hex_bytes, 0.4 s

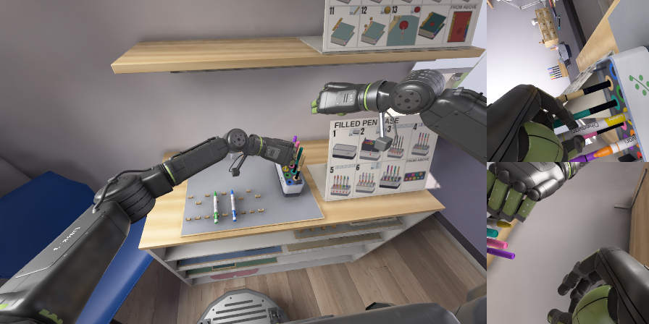R 239 270 483, 10 59 80, -99 -1 12, 8, tips 20 27 125, 21 61 126, 5 39 109, -9 34 64, -20 35 59. L 161 420 448, 57 46 68, -76 0 64, 0, tips 23 -40 123, 22 -62 125, 5 -37 69, -9 -34 64, -20 -36 59. Base. Camera 585, 0 72 70, 100 0 0

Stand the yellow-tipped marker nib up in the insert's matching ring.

800800800800800800EA480080080080080080080080080080080080080080080087580F8348138077DDFFF800800800800800800800800800800800800800800800800800800
